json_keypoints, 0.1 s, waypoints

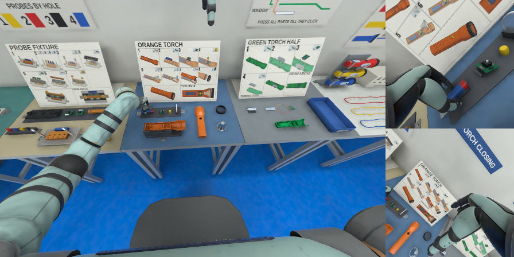R 498 -61 1261, 0 0 -100, 100 0 0, 61, tips 13 -11 103, 13 89 104, 5 37 62. L 624 206 820, 1 -1 -100, -100 0 -1, 18, tips 13 -18 104, 12 -60 105, 5 -37 62. Base. Head -4 48. Camera 140 -5 1349, 56 -4 -83, -7 -100 1
{"right": {"points": [497.8, -61.8, 1380.9, 457.2, -61.4, 1261.0, 537.9, -61.5, 1260.8], "thumb": [12.7, -10.6, 103.2], "index": [13.2, 88.8, 103.9], "middle": [5.0, 36.7, 62.4]}, "left": {"points": [623.8, 207.3, 939.8, 605.6, 206.4, 819.7, 643.3, 206.3, 819.9], "thumb": [12.8, -18.1, 104.3], "index": [12.3, -60.1, 105.0], "middle": [5.4, -36.8, 62.3]}, "base": [0.0, 0.0, 0.000], "head": [-0.066, 0.844]}

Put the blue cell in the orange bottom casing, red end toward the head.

{"right": {"points": [497.7, -60.4, 1380.9, 457.3, -60.4, 1261.0, 537.8, -60.4, 1260.8], "thumb": [12.6, -10.3, 103.3], "index": [13.8, 89.0, 104.3], "middle": [4.8, 36.7, 62.6]}, "left": {"points": [624.8, 206.3, 940.0, 612.9, 206.5, 820.0, 636.0, 206.7, 819.9], "thumb": [12.8, -29.5, 104.3], "index": [13.4, -48.8, 105.0], "middle": [4.7, -36.7, 62.4]}, "base": [0.6, 0.7, 0.001], "head": [-0.061, 0.836]}
